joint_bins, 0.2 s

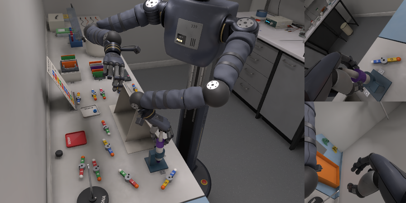R joints 57 48 -61 123 39 -40 23, 537 -45 427, 49 30 -82, 46 70 54, 31, tips 15 23 124, 24 70 126, 6 70 125, -10 40 66, -21 39 59. L joints 69 11 -105 83 83 -104 -160, 407 86 147, 0 0 -100, 54 -84 0, 29, tips 15 -26 124, 24 -69 125, 6 -69 125, -9 -40 64, -21 -39 58. Torso joints 902. Base. Camera 1081 496 902, -68 -47 -57, -60 80 6

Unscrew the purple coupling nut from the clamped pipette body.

128 127 128 128 127 127 128 84 128 128 128 128 128 128 128 128 128 128 128 128 128 128 128 125 131 135 123 135 129 142 34 129 125 126 127 132 127 128 132 126 128 128 127 128 128 128 128 128 128 128
